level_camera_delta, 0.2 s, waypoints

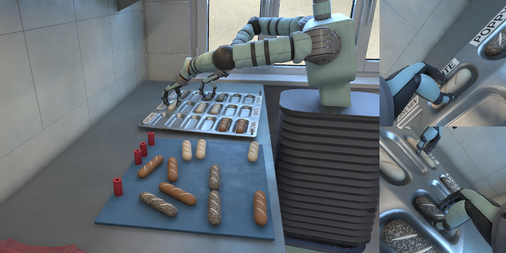R 88 485 1568, 0 100 0, -97 0 23, 31, tips 13 17 104, 17 60 106, 3 61 105. L -86 483 1436, 0 100 0, 98 0 -21, 31, tips 13 -16 104, 18 -60 106, 3 -61 105. Base. Camera 1270, 0 39 92, 100 1 0

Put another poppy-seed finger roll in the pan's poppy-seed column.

R500480500500500500511t500494500i500506499m500507500 L501480500500500500510t500504500i500493500m500495501 B500500500
